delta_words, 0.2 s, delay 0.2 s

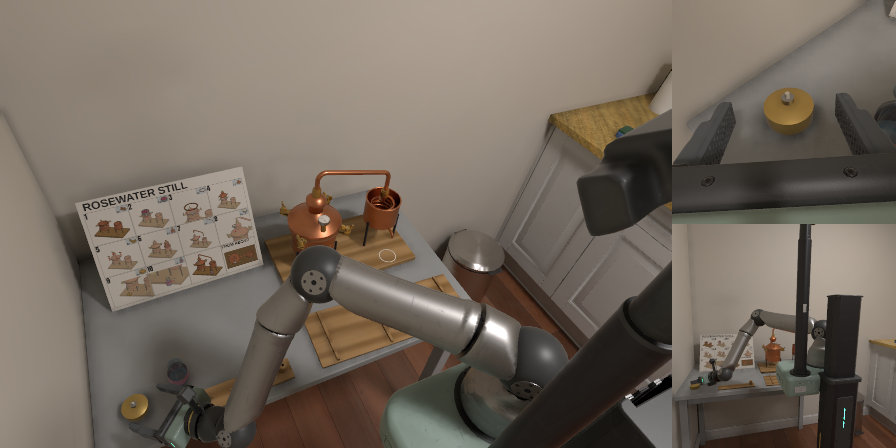R -315 973 392, -89 35 30, 32 0 95, 82. Base. Camera 1038, 6 70 71, 100 -9 0

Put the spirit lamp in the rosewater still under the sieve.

R left 11 down 12 away 6 tipaway 0 B500500500
